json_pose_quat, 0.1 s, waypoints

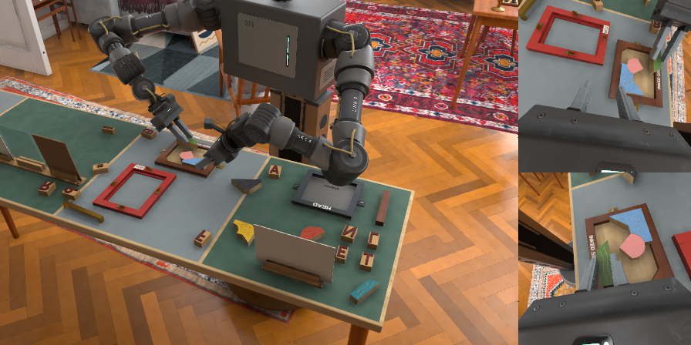R 350 -173 51, -13 68 -72, 98 19 0, 22. L 459 -12 91, 14 -69 -71, -98 -19 -1, 43. Base. Camera 1334 754 959, -66 -43 -62, -55 84 0
{"right": {"position": [0.350, -0.173, 0.051], "rotation": [0.287, -0.592, -0.715, -0.236], "gripper": 0.022}, "left": {"position": [0.459, -0.012, 0.091], "rotation": [0.242, 0.711, -0.589, 0.297], "gripper": 0.043}, "base": [0.000, 0.000, 0.000]}

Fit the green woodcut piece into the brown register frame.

{"right": {"position": [0.349, -0.174, 0.035], "rotation": [0.289, -0.591, -0.713, -0.242], "gripper": 0.016}, "left": {"position": [0.459, -0.013, 0.091], "gripper": 0.044}}
